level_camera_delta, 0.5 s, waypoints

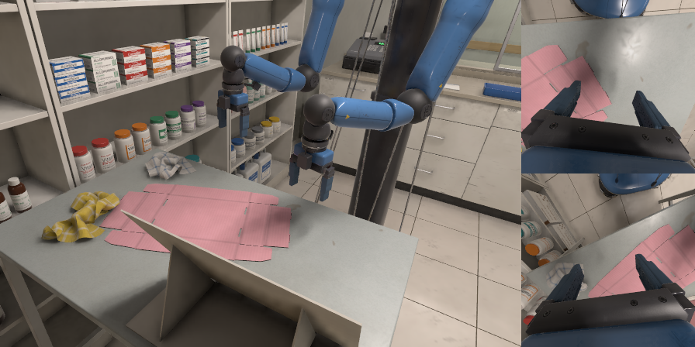R -74 431 1044, 0 100 0, 72 0 -70, 94. L 153 490 782, 0 100 0, 72 0 -70, 94. Base. Camera 1439, 2 50 87, 100 -4 0

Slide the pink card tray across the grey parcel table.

B513481518
